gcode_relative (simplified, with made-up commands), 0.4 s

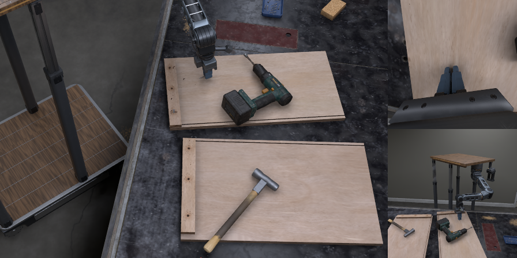R 591 -545 40, 11 -4 -99, -28 -96 1, 7. Camera -332 -1556 1728, 36 41 -84, 80 -60 4

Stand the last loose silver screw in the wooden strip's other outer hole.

G91 G1 X-11.7 Y12.2 Z36.0 A-5.3 B-19.6 C-4.8 S4.5
